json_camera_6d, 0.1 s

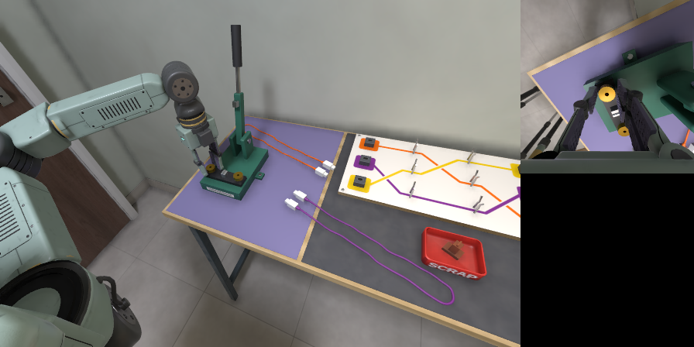R -141 -22 695, 11 70 71, 74 -54 41, 33. Camera 1328, -11 -70 -71
{"arm": {"position": [-0.141, -0.022, 0.695], "rotation": [-0.663, -0.479, 0.575, 0.740, -0.536, 0.407], "gripper": 0.033}}

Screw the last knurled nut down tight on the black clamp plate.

{"arm": {"position": [-0.141, -0.022, 0.695], "rotation": [-0.922, -0.192, 0.335, 0.369, -0.693, 0.619], "gripper": 0.033}}
